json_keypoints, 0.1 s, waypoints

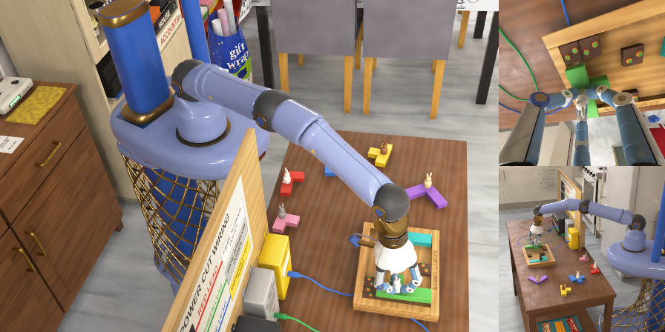R 737 -112 71, 14 -2 -99, 36 93 4, 13, tips 0 -14 145, 14 8 145, -12 7 145. Base. Camera 1017 -794 1122, -52 52 -68, 77 63 -11
{"arm": {"points": [719.9, -110.1, 190.1, 731.1, -127.4, 70.7, 743.1, -96.4, 72.0], "thumb": [0.0, -14.0, 144.8], "index": [13.8, 8.0, 145.0], "middle": [-12.1, 7.1, 144.6]}, "base": [0.0, 0.0, 0.000]}

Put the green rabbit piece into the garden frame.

{"arm": {"points": [720.2, -109.9, 181.2, 729.3, -132.9, 61.6, 745.5, -90.6, 63.3], "thumb": [0.0, 13.2, 126.7], "index": [-20.4, -14.7, 113.9], "middle": [21.2, -12.1, 115.1]}}
